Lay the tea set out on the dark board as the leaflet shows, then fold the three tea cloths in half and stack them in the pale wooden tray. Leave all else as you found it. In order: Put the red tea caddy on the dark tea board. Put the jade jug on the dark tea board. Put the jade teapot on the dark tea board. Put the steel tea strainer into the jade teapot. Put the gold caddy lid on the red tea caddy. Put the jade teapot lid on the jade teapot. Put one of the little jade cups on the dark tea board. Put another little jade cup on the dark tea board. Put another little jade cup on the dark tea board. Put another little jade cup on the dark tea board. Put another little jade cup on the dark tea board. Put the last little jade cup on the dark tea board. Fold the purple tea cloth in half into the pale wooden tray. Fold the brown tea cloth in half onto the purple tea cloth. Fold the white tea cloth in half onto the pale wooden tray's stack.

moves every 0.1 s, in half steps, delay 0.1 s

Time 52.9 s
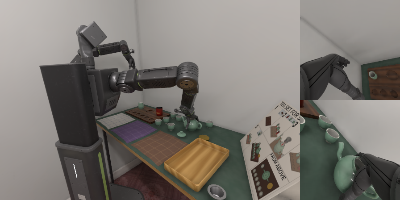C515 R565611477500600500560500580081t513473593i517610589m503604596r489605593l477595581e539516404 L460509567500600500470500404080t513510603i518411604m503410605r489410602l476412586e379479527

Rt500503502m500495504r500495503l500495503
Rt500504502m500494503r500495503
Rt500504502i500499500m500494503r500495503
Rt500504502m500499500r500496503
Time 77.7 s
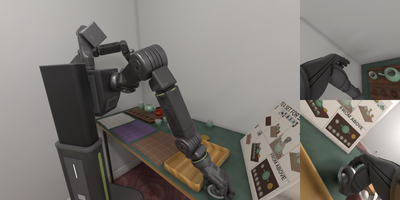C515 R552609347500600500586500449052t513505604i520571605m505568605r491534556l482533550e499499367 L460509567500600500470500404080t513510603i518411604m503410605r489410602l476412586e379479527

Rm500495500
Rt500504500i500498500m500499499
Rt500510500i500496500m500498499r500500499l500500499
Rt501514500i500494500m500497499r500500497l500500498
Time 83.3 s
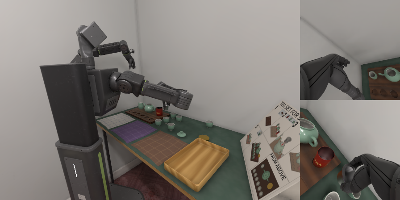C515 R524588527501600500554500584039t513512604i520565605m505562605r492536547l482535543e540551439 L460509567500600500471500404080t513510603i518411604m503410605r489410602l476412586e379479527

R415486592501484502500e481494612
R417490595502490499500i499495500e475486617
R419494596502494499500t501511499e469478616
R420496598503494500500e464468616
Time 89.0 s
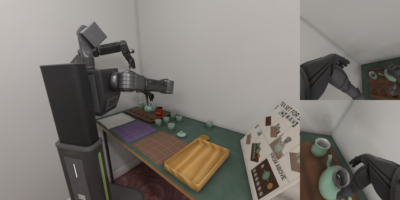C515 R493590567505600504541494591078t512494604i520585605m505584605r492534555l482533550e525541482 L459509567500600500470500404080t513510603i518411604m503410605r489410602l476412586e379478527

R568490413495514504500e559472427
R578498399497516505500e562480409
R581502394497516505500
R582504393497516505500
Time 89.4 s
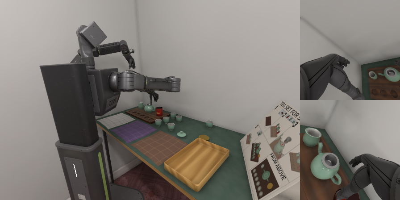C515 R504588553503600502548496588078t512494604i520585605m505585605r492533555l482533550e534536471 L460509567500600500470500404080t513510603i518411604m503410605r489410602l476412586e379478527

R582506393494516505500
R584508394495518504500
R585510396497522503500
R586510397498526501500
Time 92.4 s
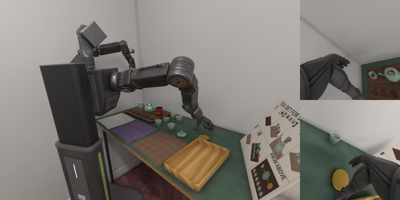C515 R576604444500600500598500519078t512494604i520585605m505585605r492533555l482533550e529510387 L460509567500600500470500404080t513510603i518411604m503410605r489410602l476412586e379478527

R499506498
R502514499
R502520499
R503528497500498500500
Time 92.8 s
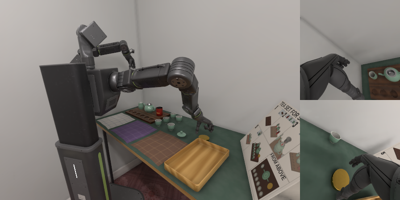C515 R576606444500600500598500519078t512494604i520585605m505585605r492533555l482533550e529511388 L460509567500600500470500404080t513510603i518411604m503410605r489410602l476412586e379478527

R503530497
R500532497
R499528498
R497522497
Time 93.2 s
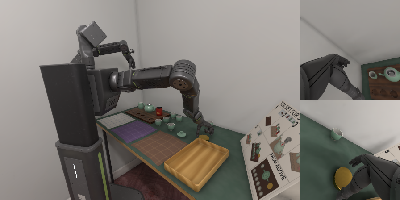C515 R577611443500600500598500520078t512494604i520585605m505585605r492533555l482533550e531513390 L460509567500600500470500404080t513510603i518411604m503410605r489410602l476412586e379478527

R497514500
R499506498
R499502498
hold
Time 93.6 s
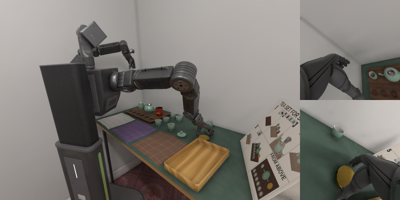C515 R577614443500600500598500520078t512494604i520585605m505585605r492533555l482533550e532515391 L460509567500600500470500404080t513510603i518411604m503410605r489410602l476412586e379478527

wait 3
R497500500
R496502498500502500500
R496504498
R497504500
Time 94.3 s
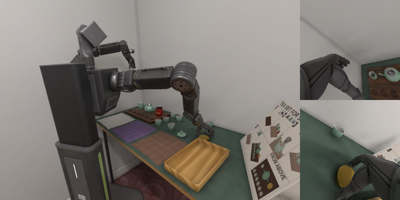C515 R576615443500600500598500519078t512494604i520585605m505585605r492533555l482533550e533515392 L460509567500600500470500404080t513510603i518411604m503410605r489410602l476412586e379478527

R499504498
R499504498
R499504498
R497504500
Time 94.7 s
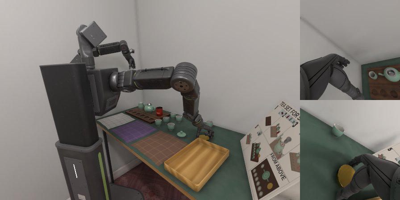C515 R576616443500600500598500519078t512494604i520585605m505585605r492533555l482533550e533516392 L460509567500600500470500404080t513510603i518411604m503410605r489410602l476412586e379478527

R497504500
R497504500
R499506498
R499498498
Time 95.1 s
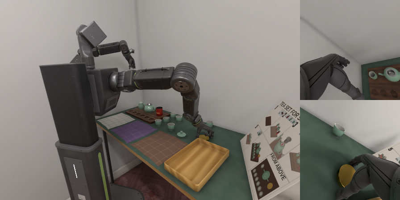C515 R576616443500600500598500519078t512494604i520585605m505585605r492533555l482533550e533516393 L459509567500600500470500404080t513510603i518411604m503410605r489410602l476412586e379478527

hold
hold
Rm501500500
hold
hold
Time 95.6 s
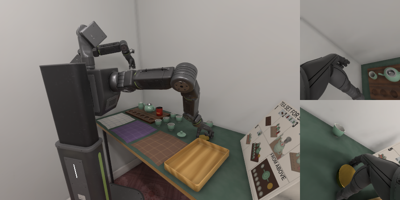C515 R577616443500600500598500519078t512494604i520585605m505584605r492533555l482533550e533516392 L460509567500600500470500404080t513510603i518411604m503410605r489410602l476412586e379478527

hold
R496498498500498500500
hold
hold
R499498498
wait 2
Rt500505500i500494500m500495500
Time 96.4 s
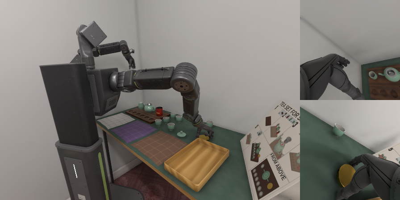C515 R576616443500600500598500520078t512494604i520585605m506585605r492533555l482533550e533516392 L460509567500600500470500404080t513510603i518411604m503410605r489410602l476412586e379478527

hold
Rt500504500i500495500m500495500
Rt500504500i500495500m500495500
Rt500504500i500494500m500495500
Rt500505500i500494500m500495500
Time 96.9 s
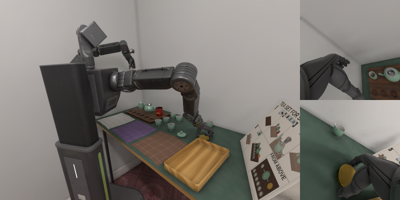C515 R576616443500600500598500520066t512500605i520578605m506579605r492533555l482533550e533516392 L460509567500600500470500404080t513510603i518411604m503410605r489410602l476412586e379478527

Rt500504500i500494500m500495500
Rt500499500i500499500m500495500
Rm500495500
Rt500505500i500498500m500499500
Rt501513500i499495500m500498500r500501498l500500499
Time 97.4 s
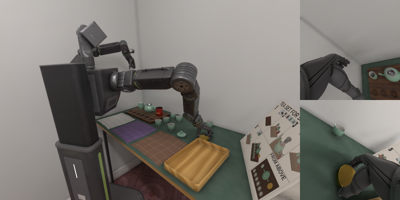C515 R576616443500600500598500520060t512500604i520573605m506573605r492533555l482533550e533516392 L460509567500600500470500404080t513510603i518411604m503410605r489410602l476412586e379478527

Rt501518500i499492500m499495500r500500497l500500498
Rt501517500i499491500m499493499
Rt500517499i499490500m500492499r500500498l501500498
Rr500500498l501500498
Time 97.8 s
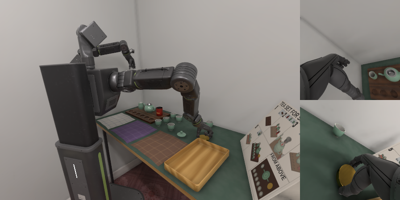C515 R576616443500600500598500520057t513504605i520573605m505574605r492534553l482533548e533516392 L460509567500600500470500404080t513510603i518411604m503410605r489410602l476412586e379478527

Rr500500498
Rr500500498l500500498
hold
R497496500r500500498l500500498
R498486501
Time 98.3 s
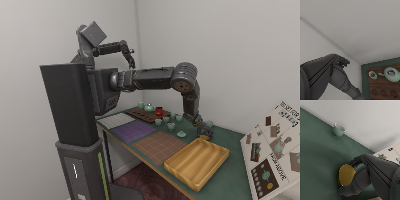C515 R576616443500600500598500520057t512504604i520573605m505573605r492534550l483533545e533516392 L460509567500600500470500404080t513510603i518411604m503410605r489410602l476412586e379478527

R501472502
R502450506r499501499l500501499
R500434513
R493430535500494500500
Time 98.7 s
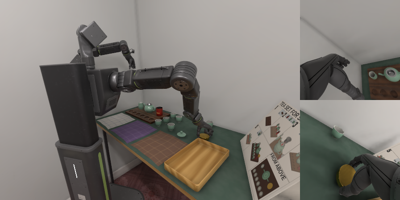C515 R577611444500600500598500520057t512504604i520573605m505573605r492534548l482533544e531513390 L460509567500600500470500404080t513510603i518411604m503410605r489410602l476412586e379478527

R480438561500488500500
R467456585500484500500r500501499l500501499
R457470601500480500500
R453480609500478500500
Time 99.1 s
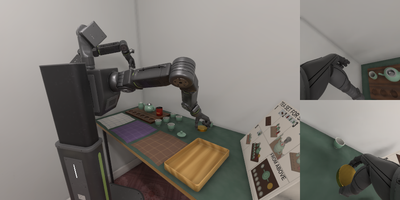C515 R575602452500600500597500525057t512504604i520573605m505573605r491535548l482534543e532511391 L459509567500600500471500404080t513510603i518411604m503410605r489410602l476412586e379478527

R451484611500478500500
R447484609500478500500
R444484608501478502500
R440482607503478500500
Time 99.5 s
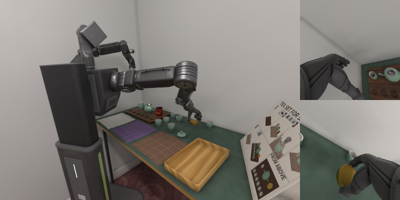C515 R566599473500600499592500538057t512504604i520573605m505573605r492535547l482535543e538516401 L460509567500600500470500404080t513510603i518411604m503410605r489410602l476412586e379478527

R438482604503478500500
R434482602502474499500
R431482599500472500500
R427480597500470500500
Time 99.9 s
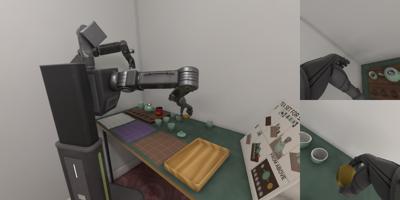C515 R558597489500600500587500549057t512504604i520573605m505573605r492535547l482535543e541521408 L460509567500600500470500404080t513510603i518411604m503410605r489410602l476412586e379478527

R426480595500470500500
R422480594500470500500
R419480591502470499500
R418480589503470500500
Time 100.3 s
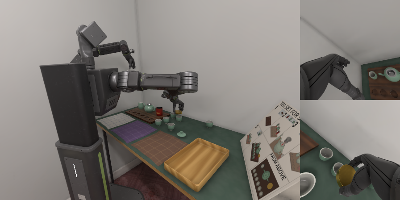C515 R545593508500600499576501565057t512504604i520573605m505573605r492535547l482535543e545528424 L460509567500600500471500404080t513510603i518411604m503410605r489410602l476412586e379478527

R417480587501470502500e502520584
R421480584501468502500t502517499r500501500
R423480580500468500500
R425484578502474499500
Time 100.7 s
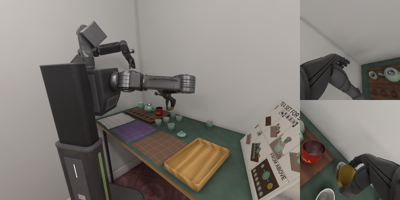C515 R533591521500600499565501576057t512504604i520573605m505573605r492535547l482535543e545530434 L460509567500600500471500404080t513510603i518411604m503410605r489410602l476412586e379478527

R423486580502482499500
R426492574
R433496566
R447498552
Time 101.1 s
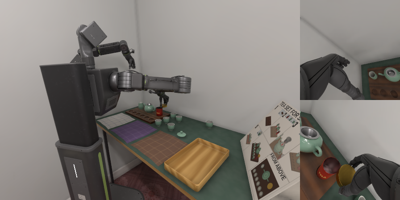C515 R522589535500600499556500583057t513504604i520573605m505573605r492536547l482535543e543534448 L460509567500600500471500404080t513510603i518411604m503410605r489410602l476412586e379478527

R461498538
R477498522
hold
hold
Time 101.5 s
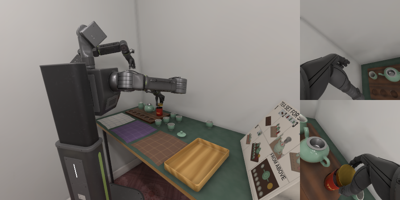C515 R515589542500600499555500583057t513504604i520573605m505573605r492536547l482535543e540536458 L460509567500600500471500404080t513510603i518411604m503410605r489410602l476412586e379478527

hold
hold
R496500498
R497506497
R499510498
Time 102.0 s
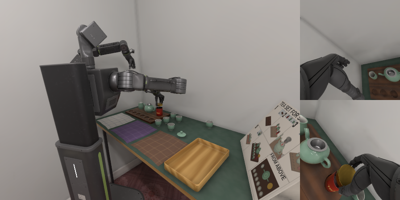C515 R514589543500600500555500583057t513504604i520573605m505573605r492536547l482535543e540536458 L460509567500600500470500404080t513510603i518411604m503410605r489410602l476412586e379478527

R499512498
R499512498t500516499
R499514498501500502500
R499514498
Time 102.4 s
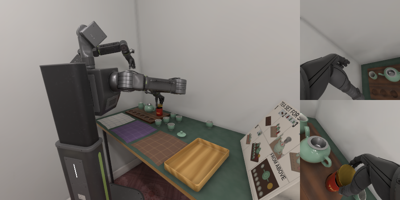C515 R514592543500600500555500583057t512504604i520573605m505573605r492536547l482535543e540537458 L460509567500600500470500404080t513510603i518411604m503410605r489410602l476412586e379478527

R499514498
R497512500
R497508500
R497506500
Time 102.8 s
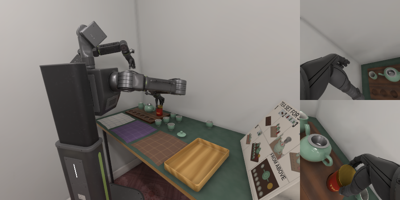C515 R514594543499600500555500583057t512503604i520573605m505573605r492536547l482535543e540538458 L460509567500600500470500404080t513510603i518411604m503410605r489410602l476412586e379478527

R499504498
R497504497
R497504497
R497504497
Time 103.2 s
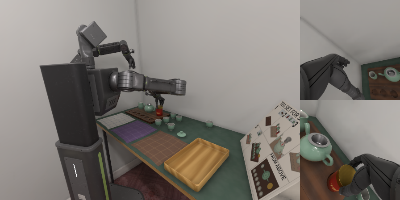C515 R514595543500600500555500583057t512503604i520573605m505573605r492536547l482535543e540539458 L460509567500600500470500404080t513510603i518411604m503410605r489410602l476412586e379478527

R497504500
R497504500
R497504500
R499504498
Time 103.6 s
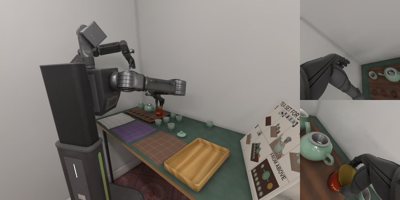C515 R514596543499600500555500583057t512503604i520573605m505573605r492536547l482535543e540539458 L460509567500600500470500404080t513510603i518411604m503410605r489410602l476412586e379478527

R499504498
R499504498
R497504500
R497504500
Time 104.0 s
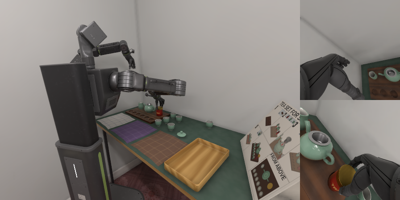C515 R514597543499600500555500583057t512503604i520573605m505573605r492536547l482535543e540540458 L460509567500600500470500404080t513510603i518411604m503410605r489410602l476412586e379478527

R496504498
R497504497
R497504497
R499504498
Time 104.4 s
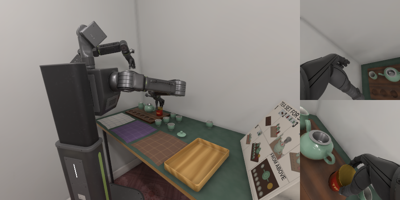C515 R514598543499600500555500583057t512503604i520573605m505573605r492536547l482535543e539540458 L460509567500600500470500404080t513510603i518411604m503410605r489410602l476412586e379478527

R499506498
hold
R499498498
hold
Rt502517500
hold
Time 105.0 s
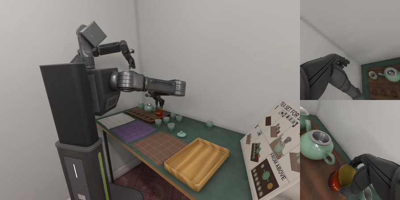C515 R514598543500600501555500583057t512503604i520573605m505573605r492536547l482535543e539540458 L460509567500600500470500404080t513510603i518411604m503410605r489410602l476412586e379478527

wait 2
Rt501515500i499492500m500494500
Rt500506500i500497500m500497500
Rt500499500i500501500m500501500
Rt500499500i500501500
Rt500498500i500502500m500502500
Rt500498500i500502500m500502500
Rt500496500i500505500m500505500
Rt500494500i500508500m500508500r500499504l501498502
